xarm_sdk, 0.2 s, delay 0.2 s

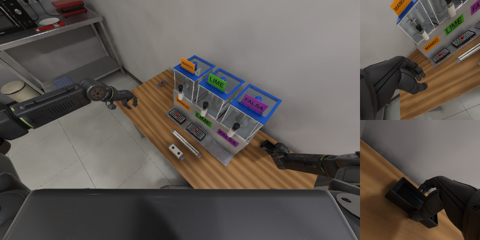R 379 -586 18, 17 -19 -97, 64 -73 26, 55, tips 13 4 105, 20 73 105, 5 72 105, -8 33 51, -17 33 46. L 524 248 269, 0 0 -100, -76 64 0, 13, tips 13 -27 104, 20 -52 105, 5 -52 105, -8 -34 55, -18 -32 50. Base. Head 0 57. Camera 123 0 762, 54 0 -84, 0 -100 0
right.set_servo_cartesian([379.5, -585.5, 17.7, 165.2, 0.1, 41.1])
right.set_gripper_position(585)
right.move_thumb(12.6, 4.5, 104.8)
right.move_index(19.8, 72.5, 105.5)
right.move_middle(5.0, 72.4, 105.3)
right.move_ring(-8.0, 33.4, 51.1)
right.move_little(-17.4, 32.9, 45.9)
left.set_servo_cartesian([523.5, 248.3, 268.7, 179.8, 0.0, -130.1])
left.set_gripper_position(132)
left.move_thumb(12.9, -26.6, 104.4)
left.move_index(20.3, -51.6, 104.9)
left.move_middle(5.1, -51.9, 104.9)
left.move_ring(-8.5, -33.8, 55.4)
left.move_little(-18.2, -32.5, 50.0)
base.move(0.0, 0.0, 0.0)
head.move(0.1, 57.2)

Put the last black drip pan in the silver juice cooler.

right.set_servo_cartesian([368.6, -569.7, 38.6, 165.0, 0.3, 41.1])
right.set_gripper_position(431)
right.move_thumb(13.2, 17.2, 104.2)
right.move_index(19.6, 66.9, 105.5)
right.move_middle(4.9, 65.3, 104.3)
right.move_ring(-8.0, 33.5, 49.4)
right.move_little(-17.3, 32.9, 44.2)
left.set_servo_cartesian([523.5, 248.2, 268.8, 179.8, 0.0, -130.1])
left.set_gripper_position(131)
left.move_thumb(13.1, -27.1, 104.5)
left.move_index(20.3, -51.3, 104.9)
left.move_middle(5.1, -51.3, 105.2)
left.move_ring(-8.6, -33.8, 54.6)
left.move_little(-18.0, -32.4, 50.1)
